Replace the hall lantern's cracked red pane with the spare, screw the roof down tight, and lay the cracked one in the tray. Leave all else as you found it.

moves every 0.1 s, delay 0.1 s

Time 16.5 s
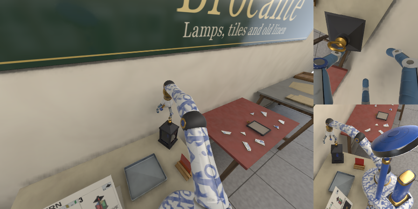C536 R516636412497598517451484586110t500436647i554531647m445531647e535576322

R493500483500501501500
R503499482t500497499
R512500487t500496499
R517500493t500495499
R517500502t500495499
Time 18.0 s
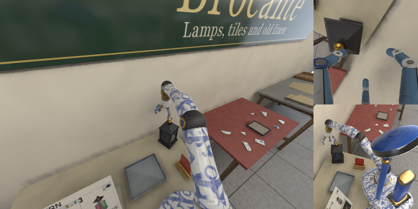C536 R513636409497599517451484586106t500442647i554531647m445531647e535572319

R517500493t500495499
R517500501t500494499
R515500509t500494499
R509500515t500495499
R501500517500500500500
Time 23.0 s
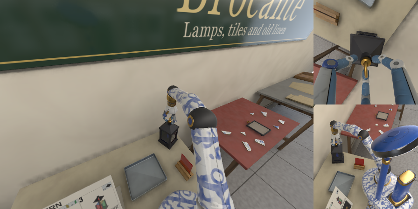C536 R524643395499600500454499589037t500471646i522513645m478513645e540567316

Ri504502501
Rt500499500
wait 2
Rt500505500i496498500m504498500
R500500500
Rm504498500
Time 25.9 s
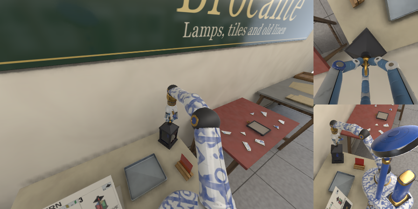C536 R524641395500600500408500539014t500488644i512507644m483508647e543568317

R500500500t500501500i497498499m507497497
Rt500498501i500501500m500501500
Rt500497501i501501500m499501500
Rt500496501i502502500m499501500
Rt500495501i503502500m499501499
Rt500494501i503502500m498501499
Rt500489502i506503501m496503499
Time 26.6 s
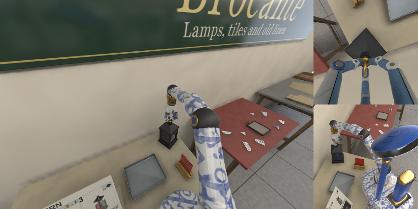C536 R524641395500600500408500539021t500484645i515509644m481510647e543568317

Rt500488502i505503502m497502500
Rt500493501i505502501
Rt500498500i503501501m500501500
R500500500500507500500t500501500i502501501
R500501500500520500500
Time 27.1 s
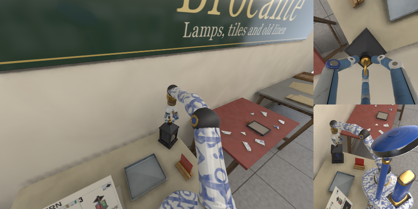C536 R524641395499600500408499540034t500474646i521512646m478512647e543568317

R500501500500530500500
R501501499500532500500
R501501499500532500500
R500501500500533500500
R500502500500532500500
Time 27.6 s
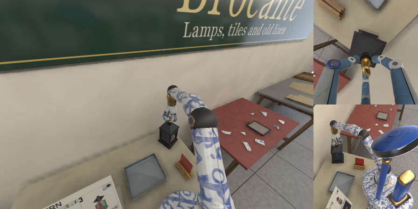C536 R524642395499600500449500586034t500475646i521513647m478512647e540568316

R500502500500532500500
R501501500500532500500
R500501500500532500500
R500501500500525500500
R500501500500512500500
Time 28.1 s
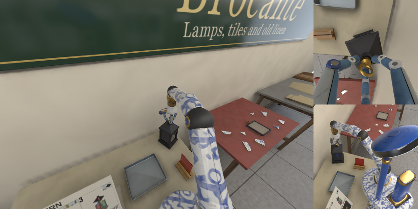C536 R524643395499600500501500600034t500475646i521513647m478512647e538567316

R500500500
hold
hold
Rt500504500i495497500m504498500
hold
Rt500505500i495497500m504498500
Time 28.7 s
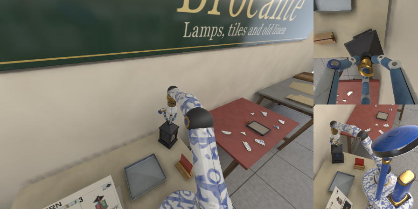C536 R524643395499600500507500600028t500478646i518511647m481511647e537568316

Rt500504500i495497500m504497500
Rt500504500i499500499m504497500
Rt500504500i500500499m504497500
Rt500501499i496497498m503499498
Rt500504498i490494496m506497496
Rt500506497i488493495m509495495
hold
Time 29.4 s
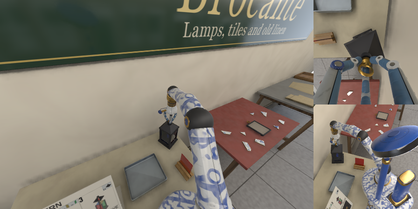C536 R524643395499600500507500600021t500481646i516509647m484509646e537568316

R500499499500488500500
R500499499500466500500
R501500499500451500500
R501500500500446500500t500507497i490493495m511495495
R500499500500446500500i489492494m512495494
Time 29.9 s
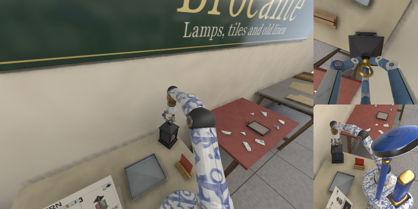C536 R524643395499600500445500583020t500482646i515510647m484508646e540568317

R500499500500446500500t500509496i488491494m513494494
R500500500500446500500e513503502
R500500500500445500500
R501500500500445500500m513495494
R500500500500446500500
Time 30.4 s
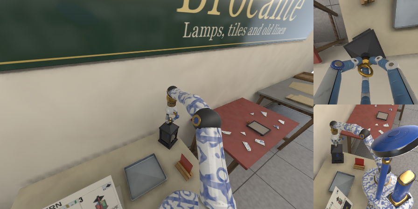C536 R524643395500600500400500505020t500482646i515509647m484508646e545569318

R500499500500446500500
R500499500500446500500
R500498500500458500500
R500496500500480500500
R500495500
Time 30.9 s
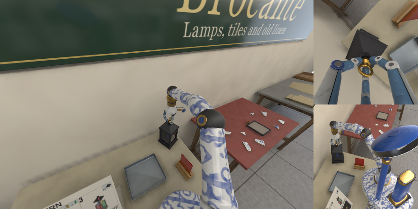C536 R524643395500600500433500426020t500482646i515509647m484509646e549571318

hold
hold
hold
Rt500504498i493496497m507497497
Rt500499500i500501500m500499500
Ri501501500m499500500
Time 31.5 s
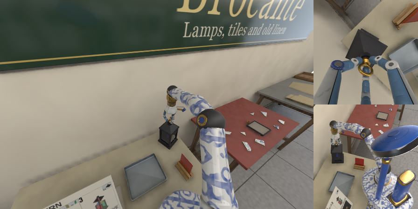C536 R524642395500600500433500426021t500482646i517509647m484510647e549571318

Rt500498500i501501500m498501500
Rt500498500i501501500
Rt500497500i502502500m498501500
Rt500492500i507505499m493504500
Rt500487500i512507499m489507500
Rt500483500i515509499m485509499
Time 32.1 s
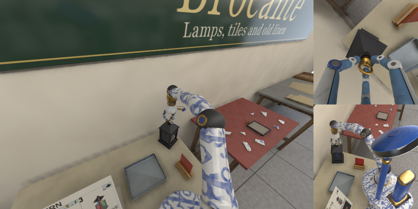C536 R524642395500600500433500426038t500472646i523513647m477513647e549571318

Rt500482500i516509500m484509500
Rt500482500i516509500m483509500
Rt500482500i516509500m483509500
Rt500482500i516510500m483510500
Ri512507500
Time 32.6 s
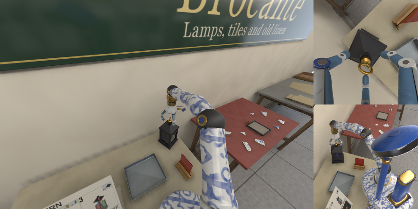C536 R524642395500600500433500426089t500446647i545526647m455526647e549571318

hold
hold
hold
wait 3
R498498498
R496496495500501500500
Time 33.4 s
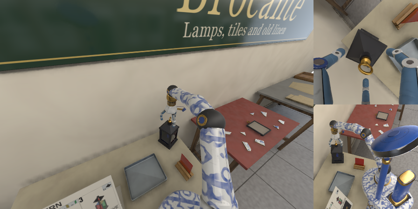C536 R524642395500600500433500426109t500437646i554531647m446531647e549571318

R493494492500502500500
R491492490500502500500
R489493482500502500500
R487496472500502500500
R488498478500503500500
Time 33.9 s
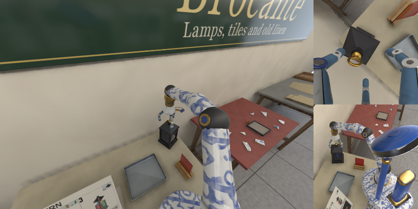C536 R518639386500600501430501428109t500437646i554531647m446531647e549563311

R490499498499504500500
R489501512499505501500
R486501513499506501500
R483500507500506500500
R482500501500506500500
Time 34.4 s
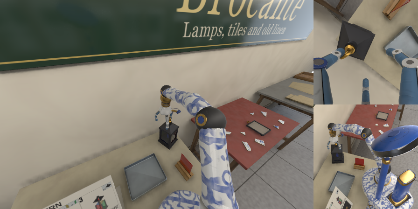C536 R511639388500600500423500436111t500435646i554531647m446531647e544566315

R485500495500505500500
R490500490500505500500t500504501
R496500487500506500500t500505501
R504499487500506500500t500506501
R511499492500506500500
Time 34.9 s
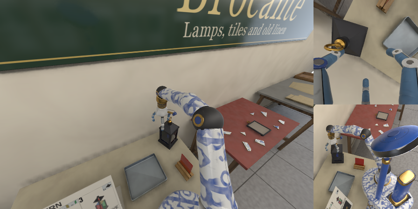C536 R507639384500600500417500444109t500437647i554531647m446531647e543564313

R514499499500507500500
R513500504500507500500
R510500507500506500500t500496500
R510500503500504500500
R511501494t500494499
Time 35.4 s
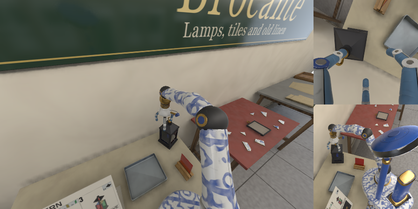C536 R513639385500600500411500454107t500441647i554531647m446531647e545562311

R510500490500501501500
R505499493
Rt500501500
Rt500501500
hold
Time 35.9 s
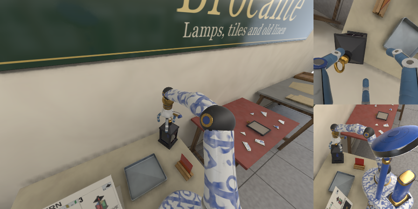C536 R516639382499600500411500454110t500437646i554531647m446531647e547559308

R501500502500504500500t500507500i496498500m504498500
R504501507500510500500t500512500i491495500m509495500
R507502511500514500500t500511500i490495500m510494500
R509503513500516500500t500507500i490494500m510494500
R509504514500516500500t500504500i490494500m510494500
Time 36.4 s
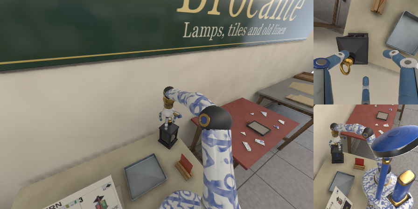C536 R518640386499600500404499472087t500449646i544526647m456526647e546562311

R510504515500516500500t500504500i490494500m510494500
R509504515500516499500t500505500i490494500m510494500
R508504513500516499500t500509500i489494500m511494500
R507504510500515500500t500512500i490494500m510495500
R505503508501515500500t500512500i495497500m505497500
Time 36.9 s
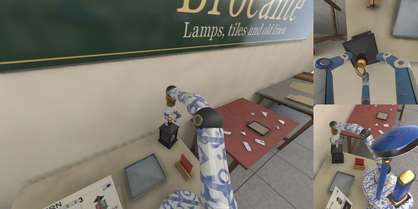C536 R523642393500600499400500499060t500457647i531518647m469518647e545567316

R504502506501516500500t500505500i498499499
R502502503500516500500t500503499i493496498m507496498
R501501501500524500500t500502500i499499500m501499500
R500500500500540500500t500501500i499499500m502499500
R500500499500551500500t500505499i496498498m505497498
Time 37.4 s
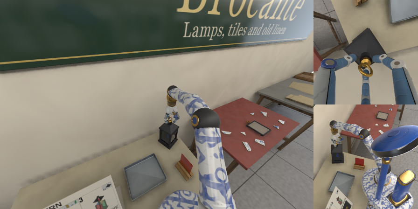C536 R524643395499600500408499539044t500467646i524514646m476514646e544569317

R500500500500553500500t500503500i501501500m499501500
R500499500500554500500i498499499m502499499
R500499500500554500500i503502501m496502501
R500500499500554500500
R501500500500554500500
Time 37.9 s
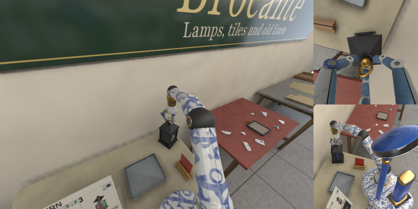C536 R524643395499600500495500600042t500470646i525514646m475514646e538567316

R500500500500554500500
R500500500500553500500
R500500500500553500500
R500500500500554500500
R500500500500554500500
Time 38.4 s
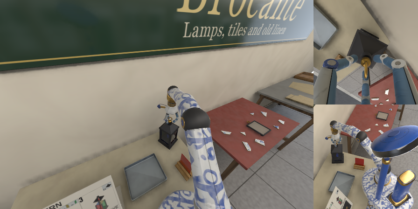C536 R524643395499600500583501556044t500470646i525515646m474515646e533567315

R500499499500554499500
R500499499500554499500
R500500500501554500500
R500500500501554500500
R500499500500553500500
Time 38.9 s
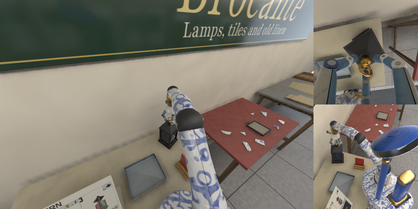C536 R524643395500600501594501467044t500470646i525515646m474515646e528567315

R500500500500541500500
R500500500500520500500
hold
hold
hold
Rt500504500i497498500m504498500
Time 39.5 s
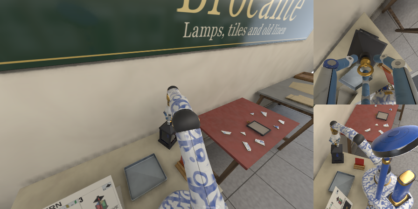C536 R524643395500600501568501427044t500470646i525515646m474515646e525568315

hold
Rt500504500
Rt500504500i497498500m504498500
Rt500504500i497498500m504498500
Rt500504500i497498500m504498500
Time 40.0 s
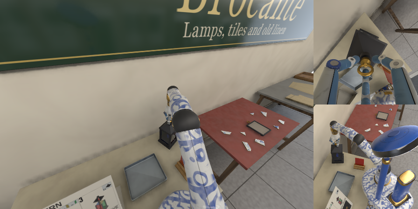C536 R524643395500600501569501427032t500476646i521512646m480512646e525568315

Rt500504500i497498500m504498500
Rt500504500i497498500m504498500
Rt500504500i497498500m504498500
Rt500504500i497498500m504497500
Rt500499500i497498500m499500500
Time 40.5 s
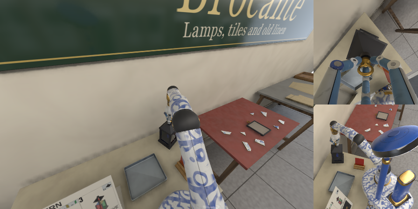C536 R524643395500600501569501427023t500481647i517510646m484510647e525568315

Ri496498501
Rt500504499i497499499m505497498
Rt500508497i493496496m510494496
Ri494497496m509495496
Rt500507497i493496496m509495496
R500500500500488500500t500507497m509494495
R501500500500466500500i493495496
R501499500500451500500
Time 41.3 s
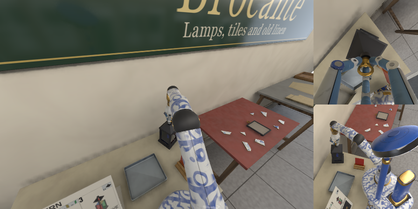C536 R524643395500600501574501432020t500482646i515510646m485509646e526568315

R500499500500446500500t500508497i492494496m511495495
R500500500500445500500t500509496i491493495m512494494
R500500500500445500500t500510496i490493495m513493494
R500500500500446500500
R500500500500446500500
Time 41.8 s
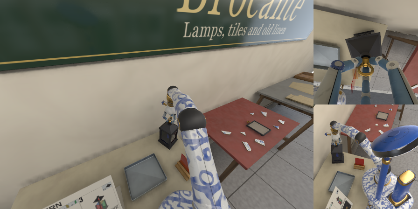C536 R524643395500600501594500535020t500482646i515510646m485509646e532567315

R500500500500445500500
R500500500500445500500
R500500500500446500500
R500500500499446500500
R500500499499446500500
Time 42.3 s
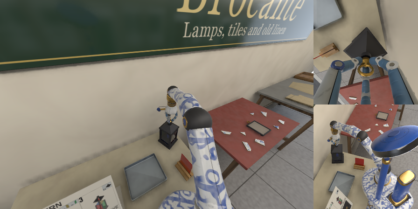C536 R524643395499600501518499598020t500482646i515510646m485509647e537567316

R500500499500446500500i490492494m514493493
R500500499500445500500
R499500499499445500500
R500500500499446500500
R500500499500446501500
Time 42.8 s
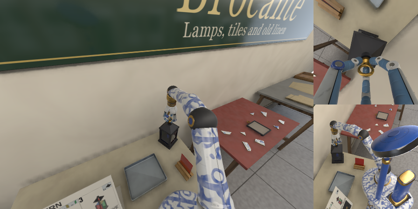C536 R524643395500600500424500566020t500482646i515510646m485510647e542568317

R500500499500446500500
R500500499500445500500i491492495e512504503
R500500499500445500500
R500501499500446500500
R500500499500446500500
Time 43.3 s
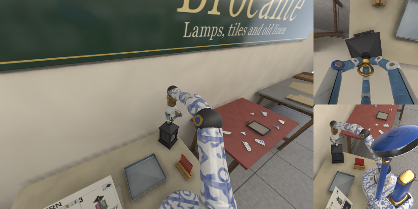C536 R524643395499600500402499478020t500482646i515510646m485510647e547570318

R500499500500446500500
R500498500500458500500
R500497499500480500500
R500497499500495500500
Rt500509496i492494496m511493494
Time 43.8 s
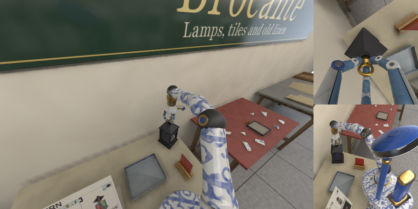C536 R524642395500600500447500415020t500482646i516509646m486510646e550571318

Rt501507497i494496497m509494496
R500499500
hold
R499493499t501507497m509494495
R495483497502501500500
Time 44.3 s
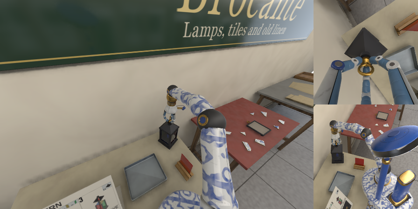C536 R524642395500600500447500415020t500482647i516509646m486510647e550571318

R484485493505502501500
R470499487509504502500
R463514484513505503500t501508496i491496496
R463524483515506505500t501509496i490495496m510493495
R466531483515507508500t501510496i489494495m511492494
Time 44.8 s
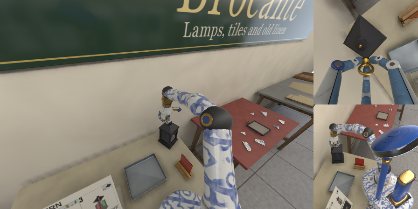C536 R512640391497599513443510419020t500482646i517509646m486510646e548561310

R468535484514508509500t501510495m512491493
R468538485511508508500t501510495
R468540486505508508500t501510495i489494494
R470541488499508506500t501510495
R472542489493508503500t501510495
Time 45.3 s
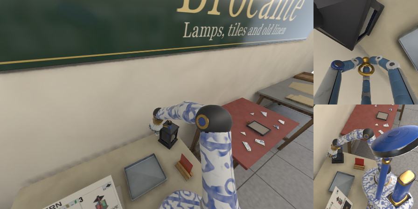C536 R492662383487593534428515432020t500482646i516509646m486510646e538558307

R473543490488508500500t501510496i489494495m511491493
R475542492485508497500
R478543493484507496500
R481544494485506495500
R486542495488505495500
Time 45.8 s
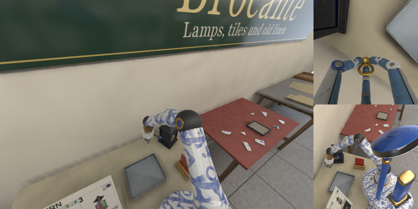C536 R479686377494599511419502441020t500482646i516509646m486509646e525579322

R491536497492504496500
R496527499495502498500
R499519500
R500512500
R501505499501500500500
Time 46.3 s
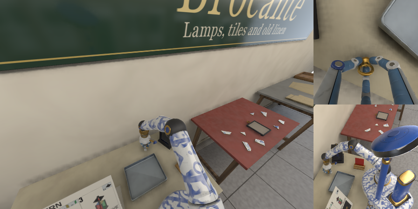C536 R475702376499600499417499445020t500482646i516509646m486509646e520592327

hold
R500499500
hold
Rt501505498i494497498m506496497
R500499500500498500500t500501500i499500500m501500500
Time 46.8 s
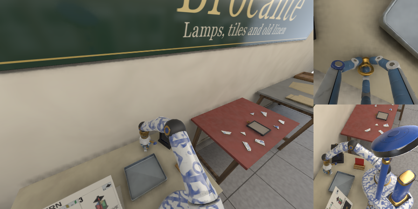C536 R476703376500600500417500445020t500482646i516509646m486509646e520592327

Rt500499500i501500500m499500500
R500499500500501500500t500498500i501501500m499500500
R500491500t500498499i502501499m498501499
R500476500500501500500t500497499i502501499m498501499
R504463500502502501500t500492500i507504500m492504500
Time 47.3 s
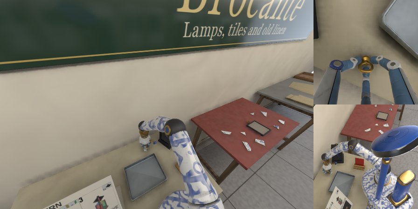C536 R475698376500600500417500445026t500479646i518511646m483511646e521589326

R510457502506505503500t500490500i510505500m489505500
R516458503510508505500i508504500
R520462504512510507500
R522466505512510507500t500498500
R523468505512510507500
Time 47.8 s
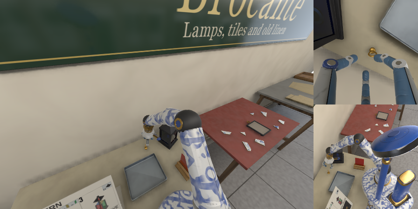C536 R483678378492598517410500456047t500469646i527515646m473516646e528571317

R524467505511512507500
R526465506509513506500
R528464507506514505500
R530462509502515504500
R532461510499516503500
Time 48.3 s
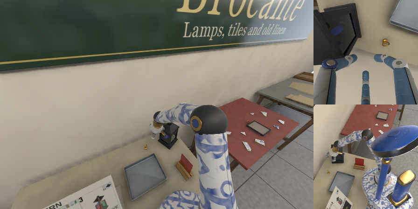C536 R499657383488592536402494482048t500468646i528515646m472516646e538553301

R533461510499516502500
R534463510500515501500
R536465510500513501500
R536472510500510502500
R534482510500508502500
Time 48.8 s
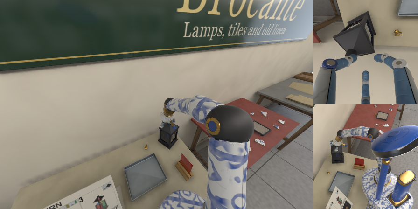C536 R518638388494592538401490507048t500468646i528515646m472516646e544548293

R525492508499505501500
R512497504
R503499501500501500500
hold
hold
